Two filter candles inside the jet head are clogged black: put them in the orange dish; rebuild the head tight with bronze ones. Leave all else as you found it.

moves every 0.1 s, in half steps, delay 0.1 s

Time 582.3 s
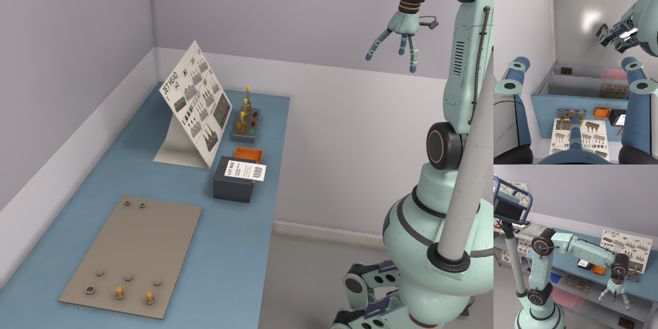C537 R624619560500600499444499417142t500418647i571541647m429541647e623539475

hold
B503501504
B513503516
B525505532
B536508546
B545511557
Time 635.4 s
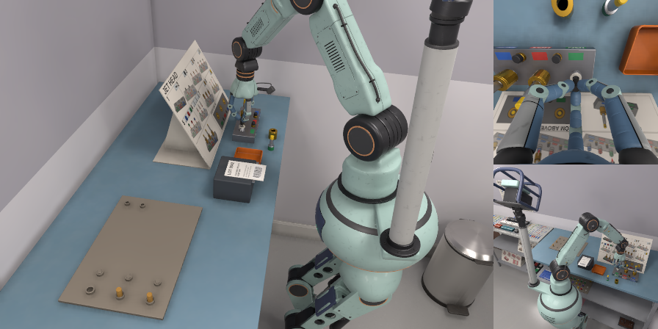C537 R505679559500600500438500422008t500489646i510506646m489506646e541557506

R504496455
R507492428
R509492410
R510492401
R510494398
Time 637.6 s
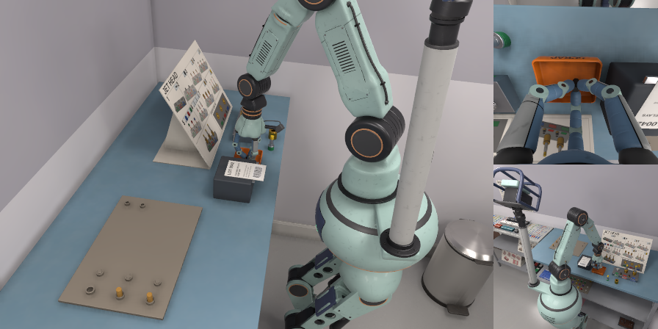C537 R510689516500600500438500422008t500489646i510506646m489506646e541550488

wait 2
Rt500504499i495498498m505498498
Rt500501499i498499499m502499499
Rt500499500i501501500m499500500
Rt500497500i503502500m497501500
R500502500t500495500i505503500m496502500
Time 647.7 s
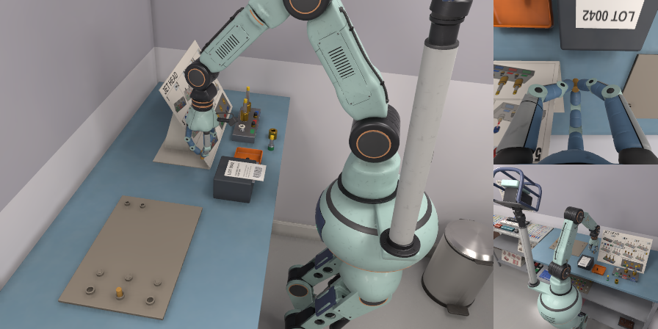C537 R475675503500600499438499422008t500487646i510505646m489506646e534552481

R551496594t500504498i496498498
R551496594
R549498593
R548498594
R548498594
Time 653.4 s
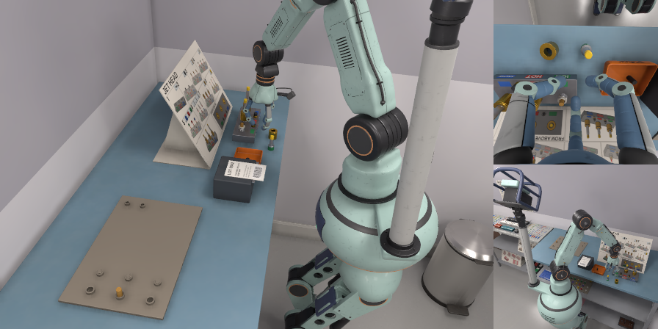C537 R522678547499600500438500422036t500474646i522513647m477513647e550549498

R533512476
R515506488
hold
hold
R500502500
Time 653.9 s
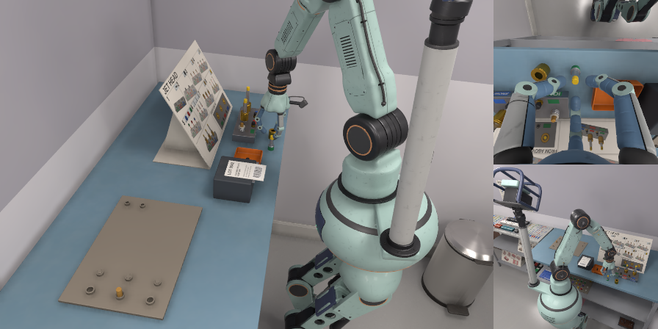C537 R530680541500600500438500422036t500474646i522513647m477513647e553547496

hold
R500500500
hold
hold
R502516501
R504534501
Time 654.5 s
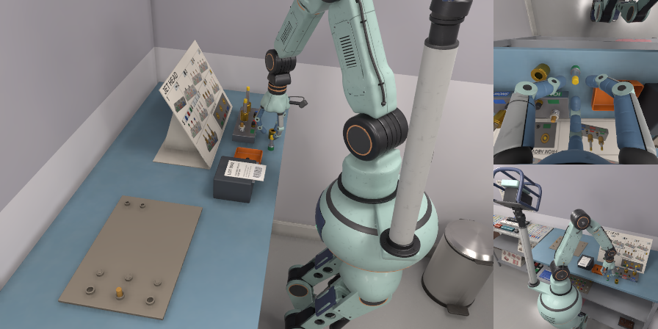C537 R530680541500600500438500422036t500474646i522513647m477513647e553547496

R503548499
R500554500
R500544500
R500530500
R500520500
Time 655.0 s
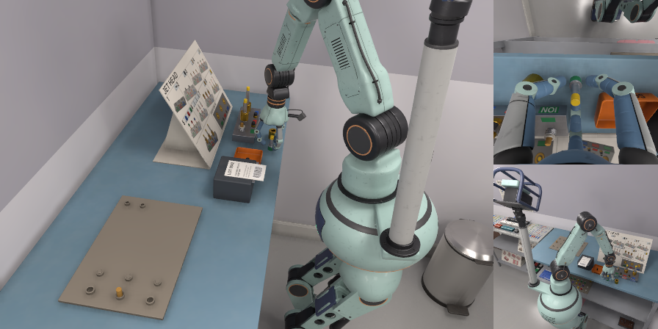C537 R530693541500600500438500422036t500474646i522513647m477513647e547553504

R500514500
R500508500
hold
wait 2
Rt500505500i496497500m505498500
hold
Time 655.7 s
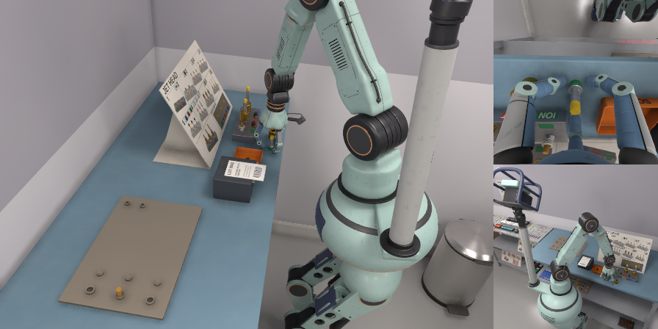C537 R530696541500600500438500422036t500474646i522513647m477513647e546555506

Ri496497500m505498500
Rt500505500i495498500m505497500
Ri495498500m504497500
Rt500504500i495498500m504497500
Rt500505500i495497500m505497500
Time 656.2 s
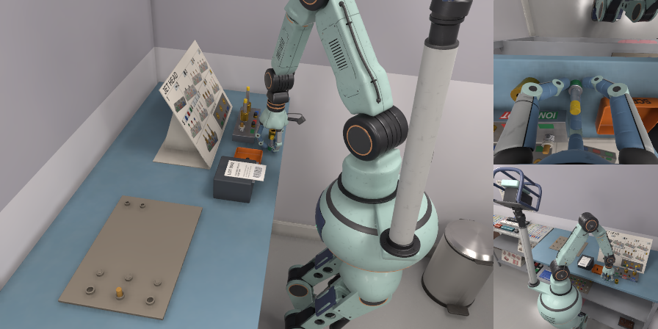C537 R530696541500600500438500422021t500482646i516510647m484510647e546555506

Rt500502499i497498498m503498498
Rt500505497i493496496m507496496
Rt500508495i489494493m511494493
Rm511494494
Ri490494495
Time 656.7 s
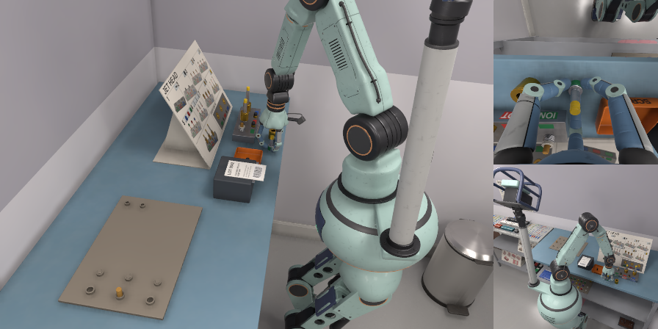C537 R530696541500600500438500422017t500483646i514509646m485508646e546555506

hold
hold
R500488500t500507497
R496474502
R482458512
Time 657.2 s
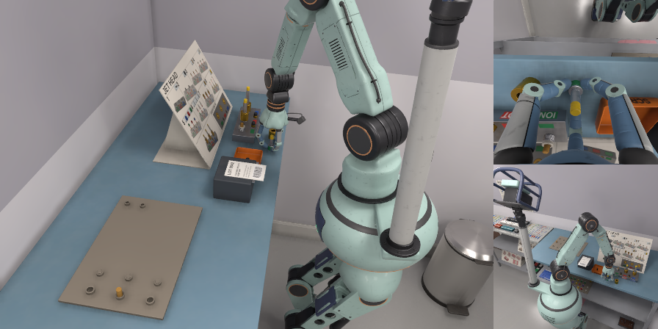C537 R530695541500600500438500422017t500484646i514509646m486508646e546554506

R465448524
R450452536
R442460541
R453474531
R465484524
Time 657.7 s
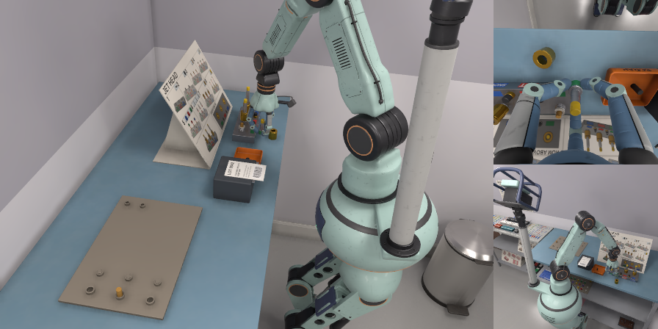C537 R520683548500600500438500422017t500484646i514509646m486508646e547552502

R456482531
R442480541
R447492537i491493495
R463504526
R481506514
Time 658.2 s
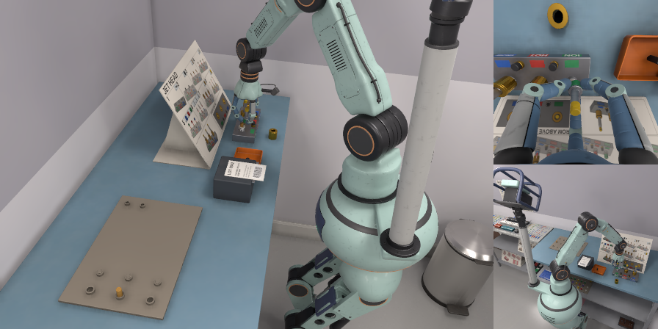C537 R507679557500600500438500422017t500483646i514508646m486508646e542556505

hold
hold
hold
hold
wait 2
R500504500
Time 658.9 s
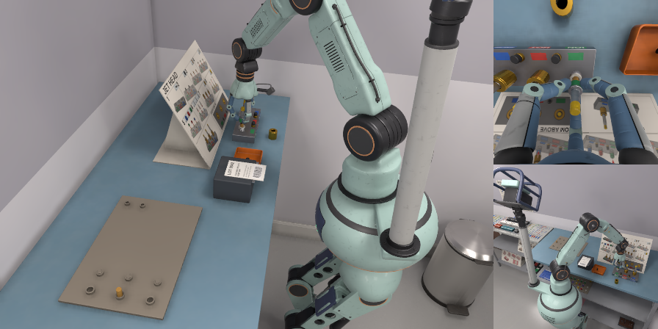C537 R504679559500600500438500422017t500483646i514508646m486508646e541558507

R500506500
R500508500
R500510500
R500512500
R500512500
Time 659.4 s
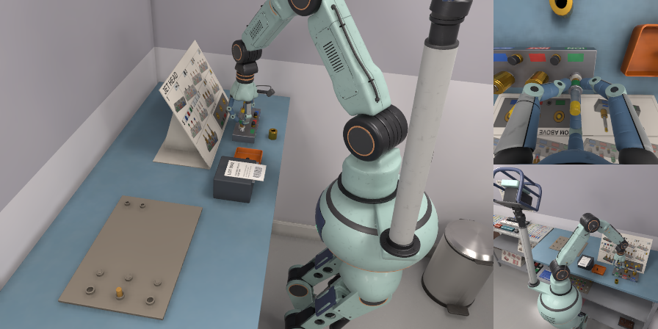C537 R505681559500600500438500422017t500483646i514508646m486508646e540559507

R500512500
R500512500
hold
hold
hold
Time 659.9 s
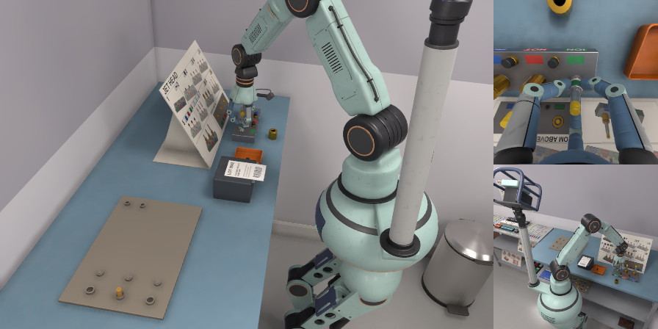C537 R505684559500600500438500422017t500483646i514508646m486508646e539560509

Rt500504499i495497498m506497498
R500500500t500499500i499500500m501500500
Rt500498500i502501500m498501500
Rt500496500i504502500m497502500
Rt500493500i507504500m493504500
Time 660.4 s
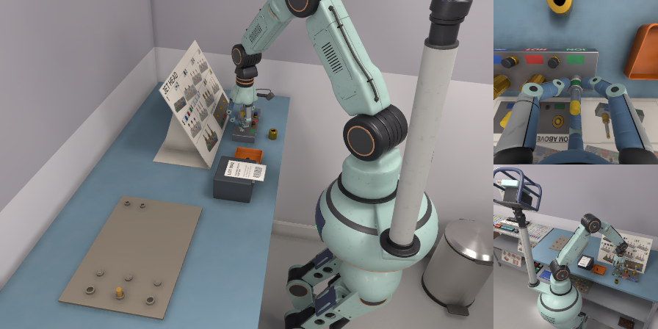C537 R505684559500600500438500422020t500482646i515509647m485509647e539560509

Rt500493500i507504500m493504500
Ri505503500m495503500
hold
hold
hold
R500478500
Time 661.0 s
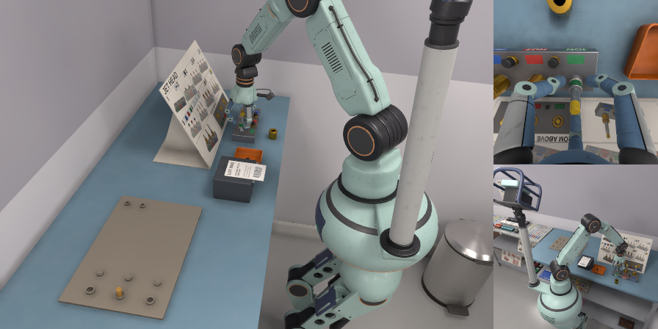C537 R505684559500600500438500422036t500474646i523513646m477513647e539560509

R500456500
R501442498
R500438500t500496500i503502500m497502500
R500450500
R503464499m497502500
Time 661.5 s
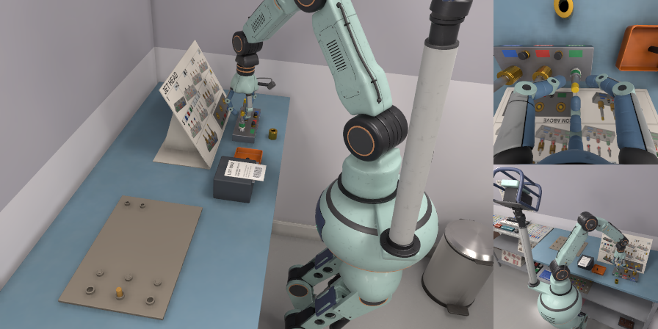C537 R504674559500600500438500422036t500474646i523513646m477513647e543555504

R509462501
R522460500
R543486500
R562522500
R570552503
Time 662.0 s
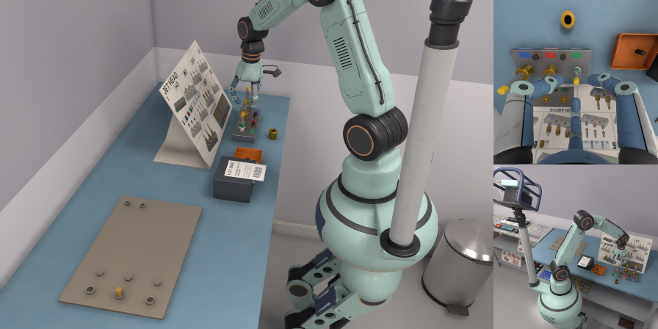C537 R510664559500600500438500422044t500470646i526515646m474515647e548550500

R570568503
R568572502
R565568500
R549552499
R532534499
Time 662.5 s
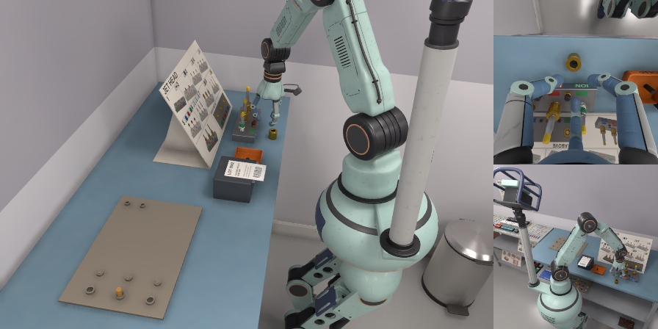C537 R529681559499600500438499422044t500470646i526515647m474515647e551553507

R516518501
R504506501
hold
hold
hold
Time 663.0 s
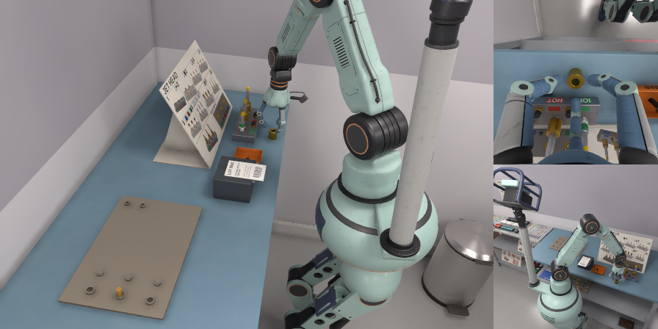C537 R533686559500600500438500422044t500470646i526515647m474515647e551554509

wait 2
R500516500
R499532502
R497532501
R497522501
R500512500
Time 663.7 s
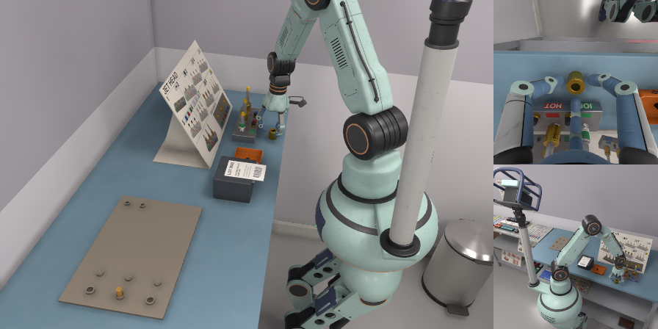C537 R533691559500600500438500422044t500470646i526515647m474515647e549557512

hold
hold
hold
Rt500504500i496498500m505497500
hold
Rt500504500i496498500
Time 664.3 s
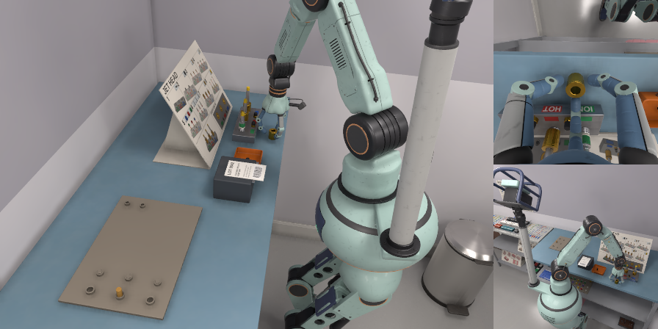C537 R533692559500600500438500422040t500472646i524514647m476514647e549558513

Rt500504500i496497500m505497500
Rt500504500i496497500m505497500
Rt500504500i496498500
Rt500504500i496498500m505497500
Rt500501500i497499499m503498499
Rt500506497i491495495m509495495
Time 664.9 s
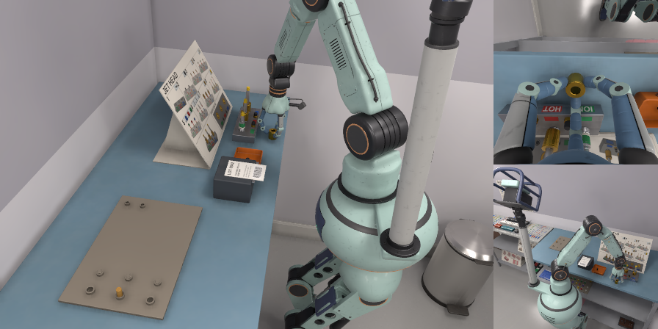C537 R533692559500600500438500422028t500477647i520511647m482510647e549558513

Rt500511495i485491492m515491491
Rt500513494i484490491m517491490
Ri485491492m516492492
hold
hold
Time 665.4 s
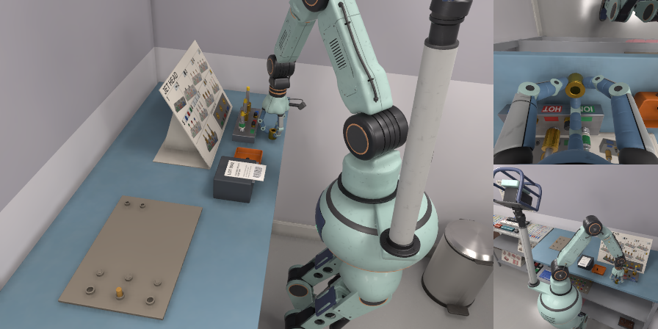C537 R533692559500600500438500422025t500478646i518510646m484509646e549558513

R500480500
R500456500
R498432499
R493418500
R478412500
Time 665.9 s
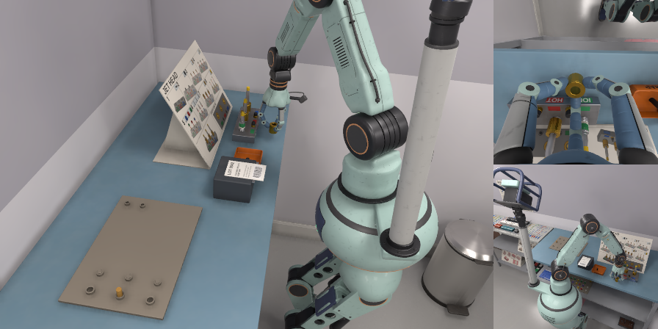C537 R532683559500600500438500422025t500478646i518510646m484509646e552553508

R461418498
R439440498
R419458499
R413482500
R416498500
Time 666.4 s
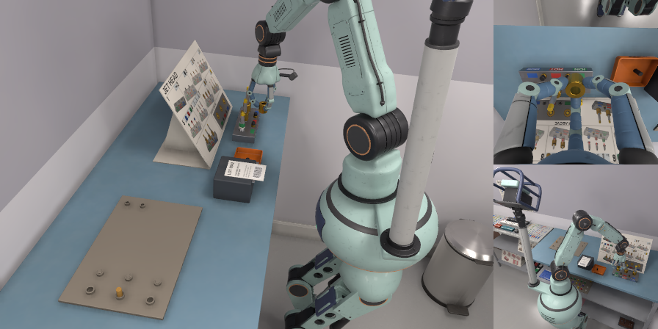C537 R519664559500600500438500422025t500478646i518510646m484509646e552549499

R433506499
R456506497
R479502498
hold
hold
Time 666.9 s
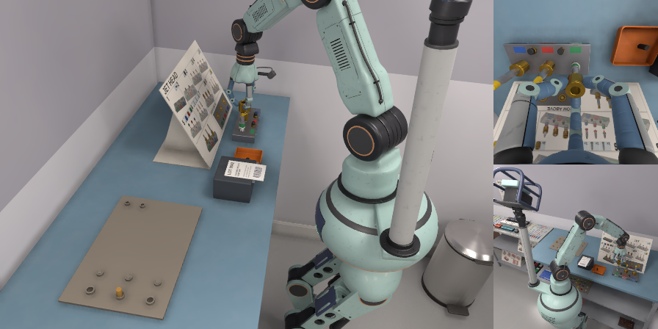C537 R504665559500600500438500422025t500478646i518510646m484509646e545552501

hold
hold
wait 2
R500502500
R502504501500496500500
R502508501500476500500
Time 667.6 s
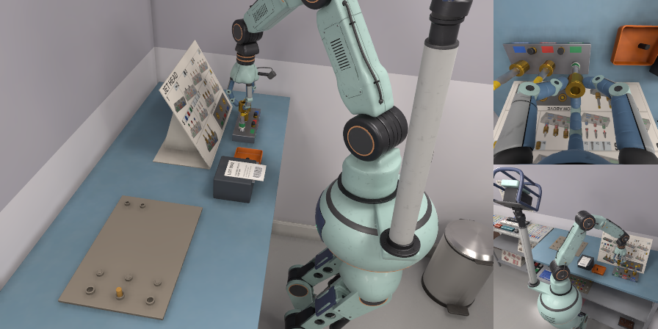C537 R504665559500600500438500421025t500478646i518510646m484509646e545552501

R500512500500456500500
R498522499500448500500
R500530500500448500500
R500536500502448501500
R501538498502448501500
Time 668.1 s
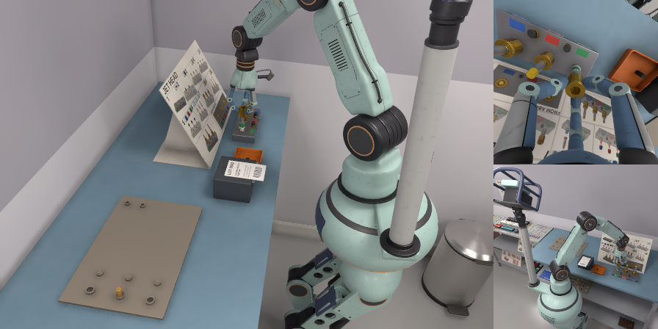C537 R504671559500600500476500403025t500478646i518510646m484509646e544554503

R501532498501446498500
R500524500501446498500
R500520500500446500500
R501520498500450500500
R500518500502470501500
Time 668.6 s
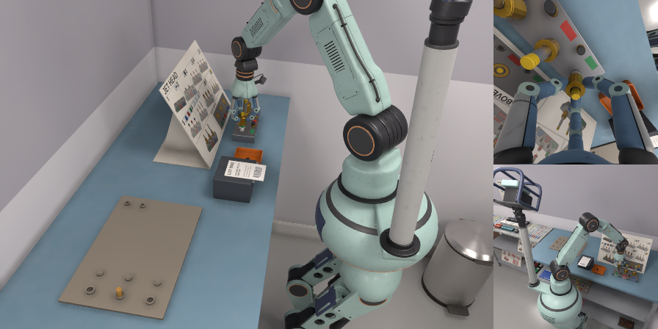C537 R504679559500600500527500404025t500478646i518510646m484509646e541557506

R500516500
R500510500
hold
Ri485490492m514491492
hold
R500498500500508500500
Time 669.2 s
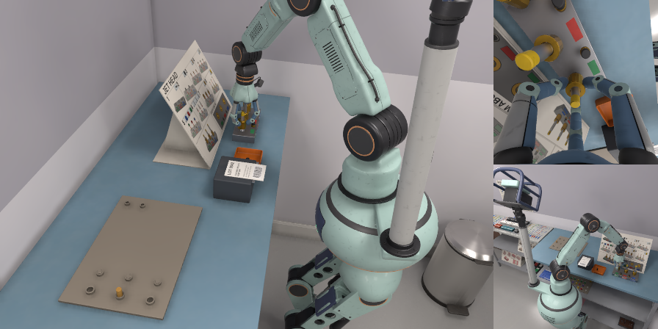C537 R504682559500600500535500406025t500479646i518510646m484510646e540559507

R500498500500550500500t500511495i487491493
R501498503500594500500m513491493
R502498501499614502500m513492493
R502498501499618502500t500510496i487492494
R502498501497616501500m512492493
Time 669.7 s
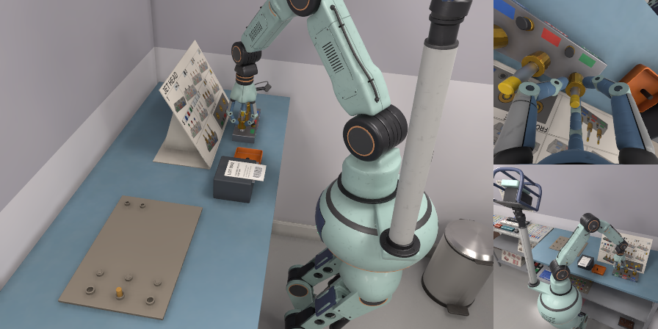C537 R504682559500600501476500403025t500478646i518510646m484510646e540559507

R502498501497616501500i488492494
R502498501500616500500
R503498499500618500500
R503498499499616502500
R503500499497618501500
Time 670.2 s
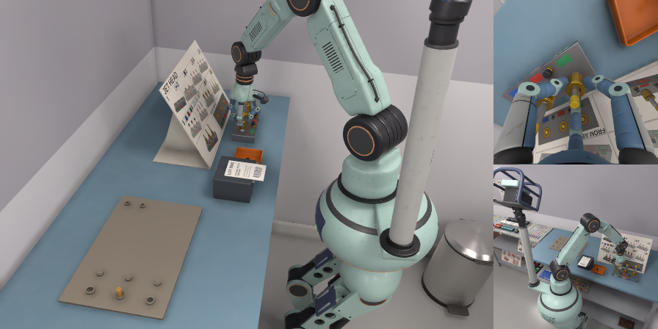C537 R504682559500600501402500478025t500479646i518510646m483510646e540559508

R503498499497618501500
R503498499500618500500
R501500498500618500500
R501498498499616502500
R501498498499616502500
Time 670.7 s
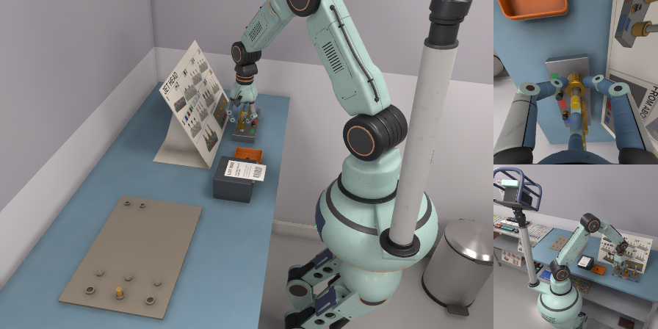C537 R504682559500600500429500571025t500479646i519510646m484510646e540559508

R501498498499618502500
R500498500499618502500
R498498499500616500500
R498498499500616500500
R498498499499616502500
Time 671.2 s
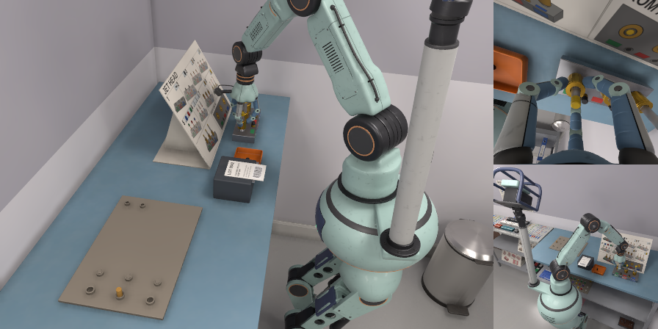C537 R505682559500600500533500594025t500479646i519510646m483510646e540559508

R500498500499618502500
R499498502500618500500i487493494m511491494
R499498502500616500500
R499500502499616502500t500507497i490495496m509493496
R499500502499618502500t500502499i497498499m504498499
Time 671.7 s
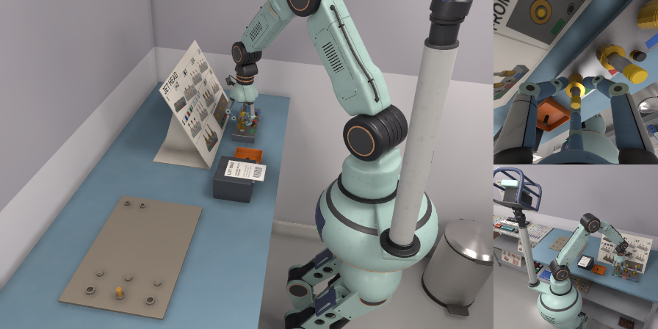C537 R505682559500600500600500501025t500479646i518510646m483509646e540559508

R499500502500602500500t500499500i502500500m500501500
R500500500507520497500t500497500i504501500m498502499
R500500500512430496500t500496500m498501499
R498500499508392496500t500497500
R501500498502384494500t500499500
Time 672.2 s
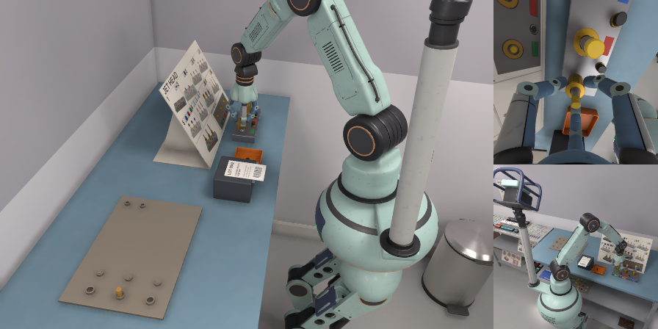C537 R505682559501600504593501464031t500476646i521511646m480511646e540558506

R500500500500384493500t500501500
R500500500500384493500t500501500i501501500m498502500
R500500500500382493500t500499500m497502500
R500500500500382493500i501501500
R500500500499384494500
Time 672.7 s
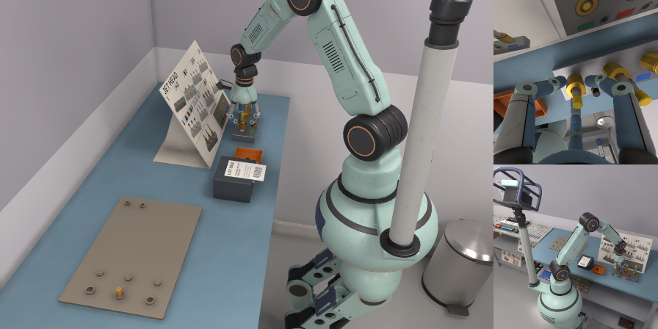C537 R505682559501600505574495567034t500475646i522512646m479513646e540558506

R500500500499384494500
R500500500500384493500
R500500500500384493500
R500500500500384493500
R500500500500384493500
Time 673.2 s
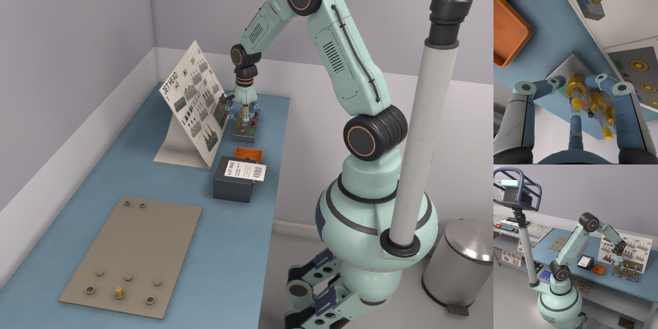C537 R505682559501600506472495596036t500474646i523513646m477513646e540558506

R500500500500382493500
R500500500500384493500
R500500500500384493500
R500500500500384493500
R500500500500382493500
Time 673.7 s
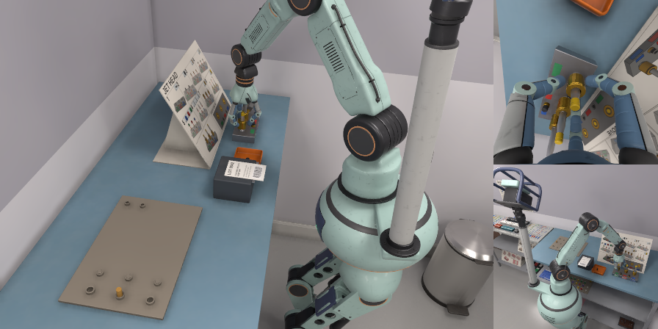C537 R505682559501600506402500517036t500474646i523513646m477513646e540558506

R500500500500384493500
R500500500500386493500
R500500500500384493500
R500500500500384493500
R500500500500384493500t500504500i496498500m503498500
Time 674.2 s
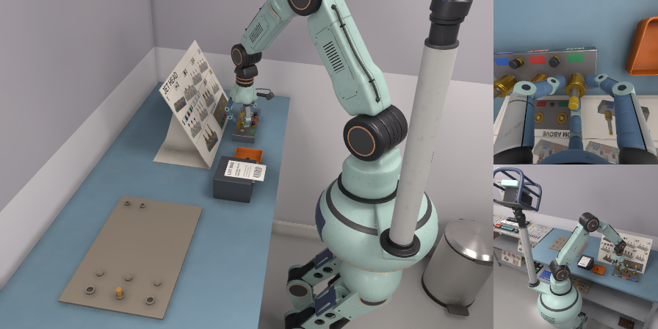C537 R505682559500600505442505419036t500474646i523513646m477513646e540558506

R501500503495384497500
R501500503489392498500i496498500
R501500503493432500500t500504500i496498500m503498500
R500500500497476501500i496498500m503498500
Rt500504501i500500499m499501501
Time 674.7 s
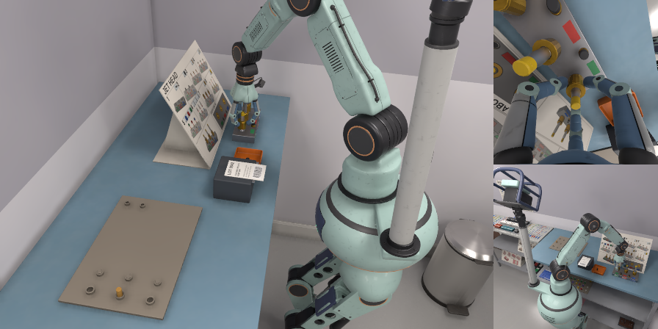C537 R505682559500600500532500405029t500478646i519511647m479512646e540559508

Rt500502499i496498498m503499499
R500500500t500506497i491495496m509496496
Rt500510495i486492494m514492493
R500500500500528500500i486492493m514492493
R500500500500574500500i487493494
R498500499500606500500
